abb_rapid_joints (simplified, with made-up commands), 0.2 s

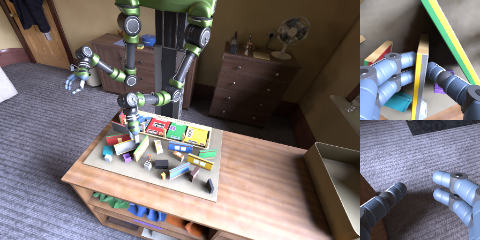R joints 40 2 137 48 -105 71, 489 -422 232, 69 -33 -64, -27 -94 20, 30, tips 0 -24 146, 12 23 147, -12 23 147. L joints -24 27 88 -33 -98 -120, 613 41 100, -2 -8 -100, 70 71 -7, 7, tips 0 13 145, 12 -11 146, -12 -11 146. Torso joints 570. Base. Camera 1139 396 825, -72 -15 -68, -28 96 8
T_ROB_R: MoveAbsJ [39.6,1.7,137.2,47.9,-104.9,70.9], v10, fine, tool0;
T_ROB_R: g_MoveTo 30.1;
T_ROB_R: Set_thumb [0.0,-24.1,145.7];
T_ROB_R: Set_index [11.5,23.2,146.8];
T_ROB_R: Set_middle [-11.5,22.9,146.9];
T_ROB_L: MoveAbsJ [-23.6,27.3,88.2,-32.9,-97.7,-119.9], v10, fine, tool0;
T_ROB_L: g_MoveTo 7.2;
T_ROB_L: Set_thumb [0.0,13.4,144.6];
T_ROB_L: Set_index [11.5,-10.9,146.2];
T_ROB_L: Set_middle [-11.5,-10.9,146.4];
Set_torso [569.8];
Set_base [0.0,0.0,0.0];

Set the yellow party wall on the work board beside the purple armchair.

T_ROB_R: g_MoveTo 30.2;
T_ROB_R: Set_thumb [0.0,-24.0,145.7];
T_ROB_R: Set_index [11.5,23.3,146.8];
T_ROB_R: Set_middle [-11.5,23.0,146.9];
T_ROB_L: MoveAbsJ [-23.9,27.0,87.4,-33.4,-96.8,-119.2], v30, fine, tool0;
T_ROB_L: g_MoveTo 0.0;
T_ROB_L: Set_thumb [0.0,3.7,140.6];
T_ROB_L: Set_index [11.5,-3.6,143.1];
T_ROB_L: Set_middle [-11.5,-2.6,143.0];
Set_base [-0.1,0.0,0.0];
